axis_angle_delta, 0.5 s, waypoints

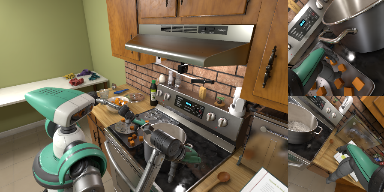R 329 -497 284, 0 0 -100, 100 0 0, 96, tips 15 -12 123, 21 106 124, 4 106 125, -13 107 122, -28 104 102. L 485 15 57, 0 0 -100, -92 40 0, 37, tips 15 -21 124, 24 -72 125, 7 -73 126, -10 -40 66, -21 -39 59. Base. Camera -17 -777 784, 51 75 -42, 82 -57 -3

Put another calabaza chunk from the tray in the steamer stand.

right position: 0.0 0.0 0.0
left position: -0.2 -0.2 -2.8; gripper: 3.6; thumb: 0.0 0.0 0.0; index: 0.0 0.0 0.0; middle: 0.0 0.0 0.0; ring: 0.0 0.0 0.0; little: 0.0 0.0 -0.1
base: 0.0 0.0 0.0
